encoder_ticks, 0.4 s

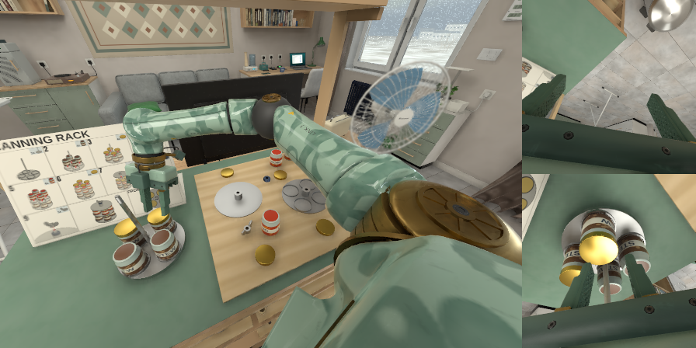R joints 107 32 -100 76 142 -93 -46, 573 -137 117, -14 31 -94, -91 -42 0, 43. L joints 90 64 -36 127 153 -153 120, 443 316 309, 43 -1 -90, -1 100 -1, 110. Torso joints 244. Base. Head -52 39. Camera 160 -67 489, 48 -61 -63, -78 -62 0
3262,2407,915,2916,3666,992,1524,43,3074,2774,1639,3490,3793,308,3414,110,244,0,0,2048,1460,2492

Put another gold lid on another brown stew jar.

3303,2586,882,3188,3633,1034,1567,72,3076,2775,1638,3489,3794,308,3414,110,244,0,0,2048,1461,2492
